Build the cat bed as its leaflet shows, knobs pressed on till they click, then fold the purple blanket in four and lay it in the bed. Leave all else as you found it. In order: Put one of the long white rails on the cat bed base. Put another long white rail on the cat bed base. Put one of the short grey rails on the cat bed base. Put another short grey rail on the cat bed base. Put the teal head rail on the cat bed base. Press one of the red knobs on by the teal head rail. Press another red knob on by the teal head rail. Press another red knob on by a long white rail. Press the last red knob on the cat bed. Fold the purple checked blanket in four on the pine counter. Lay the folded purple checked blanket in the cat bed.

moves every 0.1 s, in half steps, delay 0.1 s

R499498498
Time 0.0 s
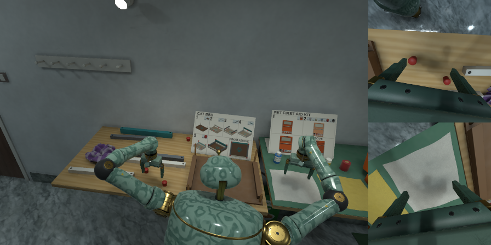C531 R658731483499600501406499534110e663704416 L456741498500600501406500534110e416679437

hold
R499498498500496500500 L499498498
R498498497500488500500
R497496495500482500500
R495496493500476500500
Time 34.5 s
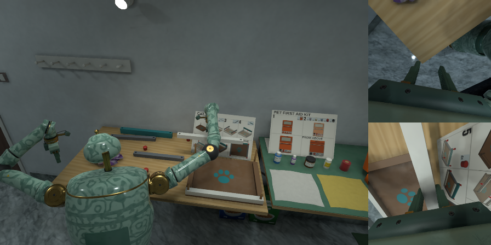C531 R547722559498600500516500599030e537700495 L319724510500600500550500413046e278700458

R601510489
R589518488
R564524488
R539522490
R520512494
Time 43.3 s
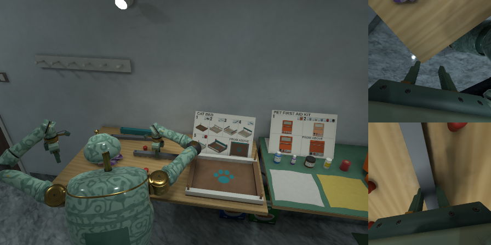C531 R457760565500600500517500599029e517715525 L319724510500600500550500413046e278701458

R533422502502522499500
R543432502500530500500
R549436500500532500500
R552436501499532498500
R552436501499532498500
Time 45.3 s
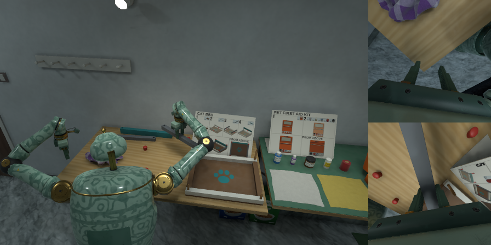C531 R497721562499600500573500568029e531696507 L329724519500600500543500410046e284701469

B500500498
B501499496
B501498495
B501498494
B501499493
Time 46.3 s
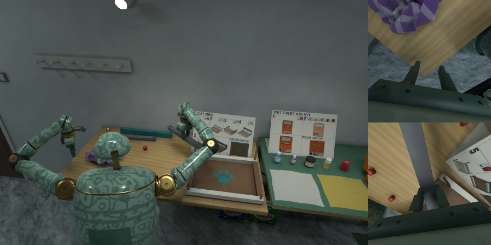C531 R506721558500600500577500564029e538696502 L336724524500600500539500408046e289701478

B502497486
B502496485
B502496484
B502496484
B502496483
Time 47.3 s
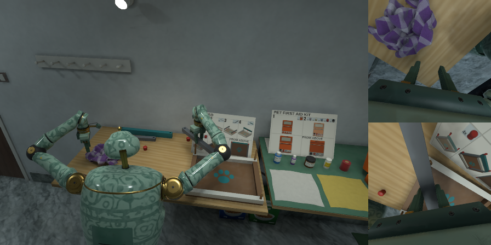C531 R527721549500600500584500554029e552696489 L355724536500600500527500404046e302701495

B502496483
B502496484
B502497485
B501497485
B501496486
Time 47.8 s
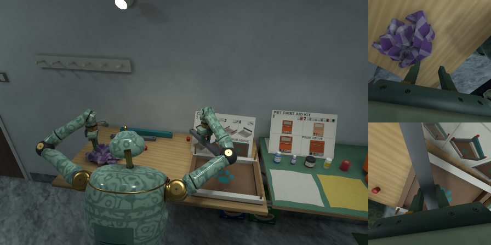C531 R537721543500600500587500549029e559696482 L365724541500600500521500402046e309701504

B502496487
B502497488
B501498490
B501498491
B501498492
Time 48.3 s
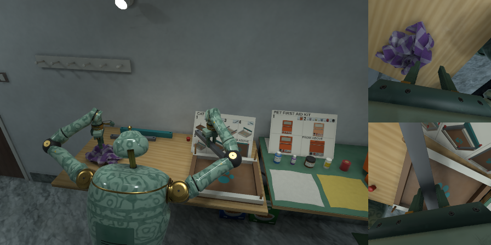C531 R545721538500600500589500545029e563696476 L372724544500600500516500401046e316701510

B500498494
hold
hold
hold
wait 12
R508484494500502500500
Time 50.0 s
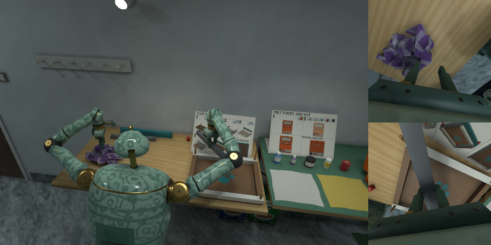C531 R546721538500600500590500544029e564696475 L373724545500600500516500401046e317701511

R524472489500506500500
R552478477500514500500
R579490463500522500500
R592502457500526500500
R596510456499526498500
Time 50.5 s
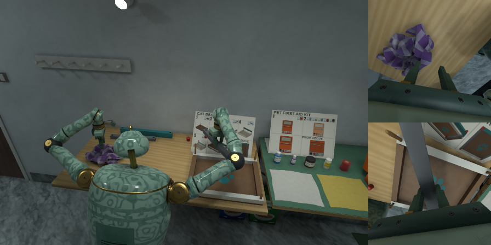C531 R557717533499600500594500535029e566694468 L373724545500600500516500401046e317701511

R596514456501526497500
R596516456501526497500
R596520456499526498500
R596520456499526498500
R595518454500526500500
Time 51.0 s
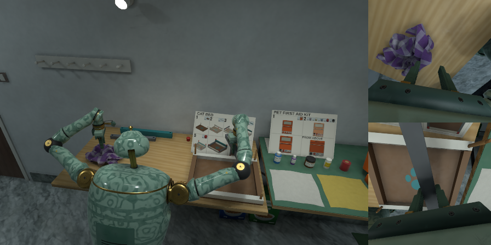C531 R583722520500600500599500511029e571698457 L373724545500600500516500401046e317701511

R593518456500524500500
R588518459499522498500
R579516463501522497500
R561510473501518497500
R541506482499510498500
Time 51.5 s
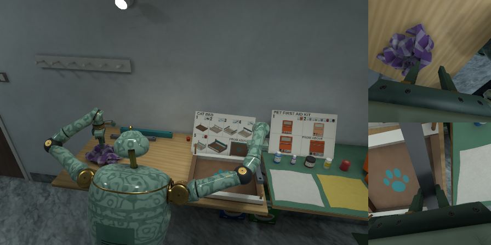C531 R607727509499600501599501488029e572702453 L373724545500600500516500401046e317701511

R519502489499504498500
hold
hold
hold
hold
R503502501
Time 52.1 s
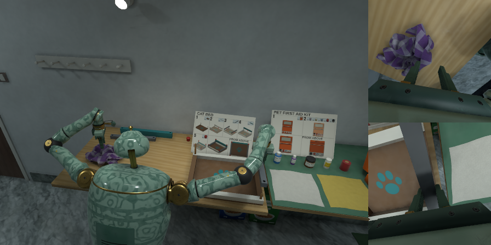C531 R613729506500600500599500483029e572702453 L373724545500600500516500401046e317701511

R504508499
R504512499
R504512499
R502512499
R499514498
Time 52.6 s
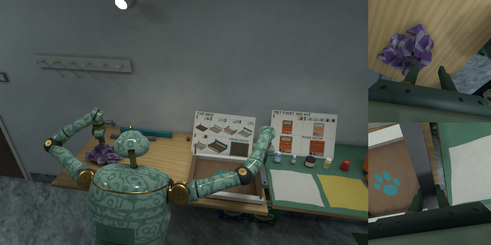C531 R614732506500600500599500483029e572703453 L373724545500600500516500401046e317701511

R499516498
R500514500
R500514500
R499512498
R499508498
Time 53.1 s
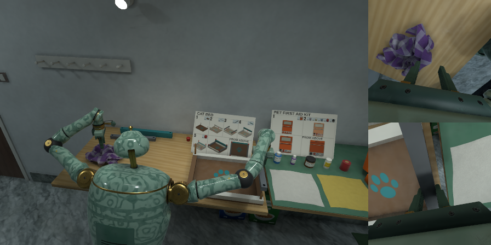C531 R614736506500600501599500483030e573706452 L373724545500600500516500401046e317701511

R500502500
hold
hold
R500514500
R500532500
R500536500
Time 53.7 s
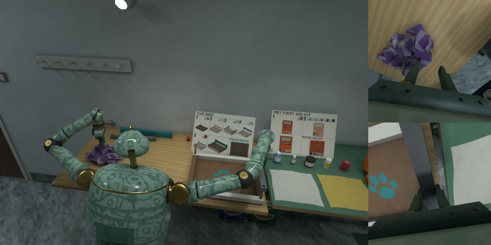C531 R614738506500600500599500483029e574708451 L373724545500600500516500401046e317701511

R499532498
R499526498
R500522500
R498528501
R497534499
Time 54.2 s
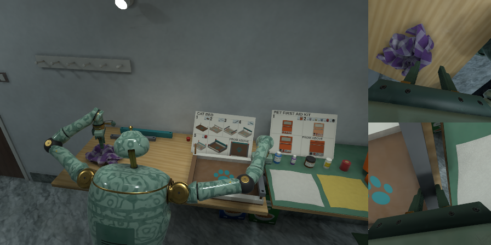C531 R614747506500600500599500483029e575712449 L373724545500600500516500401046e317701511

R500528500
R500516500501500502500
R500506500
hold
hold
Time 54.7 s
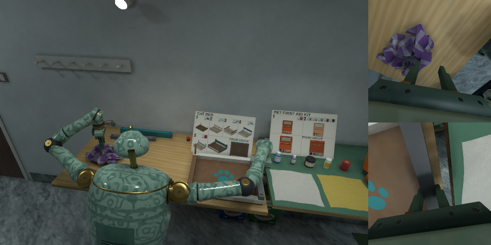C531 R614754506499600500599501483029e575715448 L373724545500600500516500401046e317701511

R500500500502500499517 L507504517502502499514
R500496500 L514510539504504499500
R500478500 L521518563506506501500
R497456499 L528524580508508502500
R489434505500496500500 L532526589510508500500
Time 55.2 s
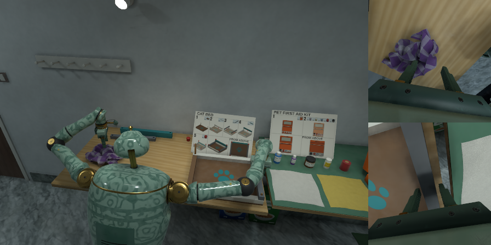C531 R614752506500600501599500483046e575715448 L376726553500600502513502401060e320700516

R475422513500488500500 L533526591512508499500
R451440524498478501500 L532528592512510499500
R430464536498470501500 L533528594512510499500
R422480542499466498500 L536526594510508500500
R417484542500464500500 L536526594510510500500
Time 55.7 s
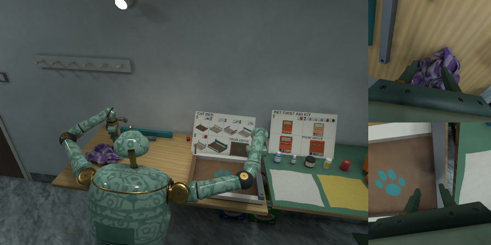C531 R603736512500600501600500499046e574708451 L385734578500599511505511401060e332702528

R417486538499462503500 L533526594512510499500
R416486529499462503500 L533526594513508498500
R413486518500464500500 L535526593512508499500
R410486511500464500500 L535526593512510499500
R410486503499464503500 L533522587512510499500
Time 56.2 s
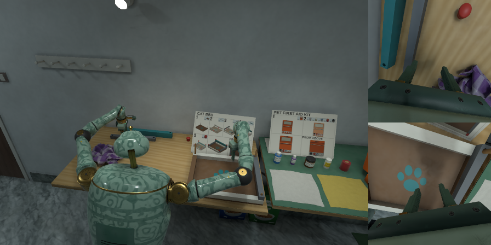C531 R580732521501600500594499534046e573705455 L395741604501598518496519402060e350705539

R408486497499464503500 L529520577510508500500
R407484491499462503500 L521514559508506502500
R406484487499462503500 L513508537507504500500
R407486484501464502500 L506504520
R408486478499464503500
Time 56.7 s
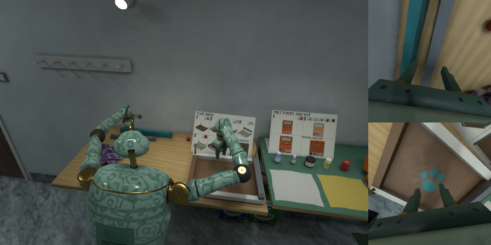C531 R555728520501600500576499564046e572702457 L402746622503597525490525404060e368708545

R411486476499466503500
R419488478498470501500
R440492483498478501500
R460494488499484503500
R478496493
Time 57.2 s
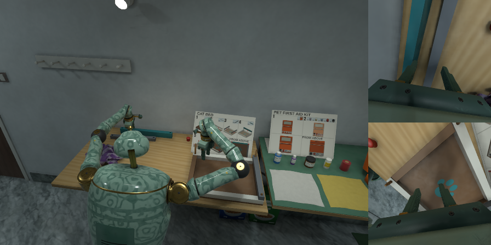C531 R533724515501600500555499584046e570698461 L402747623503597526490526404060e369708545

hold
hold
hold
L500516500
L500536500
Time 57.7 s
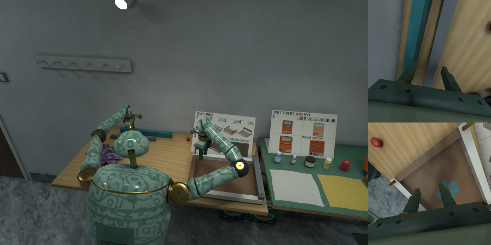C531 R530724515500600500552500586046e569698462 L402747623503597526490526404060e369708545

L500552500
L499558498
L499548498
L500534500
L500518500
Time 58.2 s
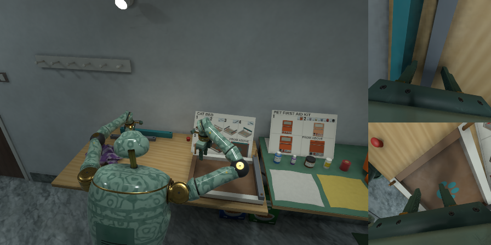C531 R530724515500600500552500585046e570698462 L402760623503597526490526404060e366715546

hold
L499500498
L499500498500500500460
L499498498500500500460
L500498500500500500460
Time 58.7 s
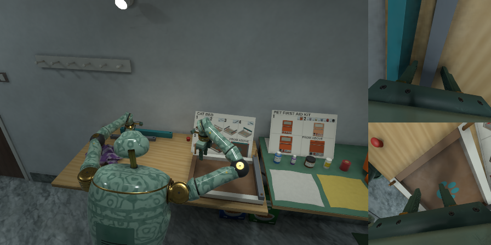C531 R530724515500600500552500585046e570698462 L402762623503597526490526404043e365717546

L500500500500500500467
hold
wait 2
L500486500
L501464497
L509442489501506502500
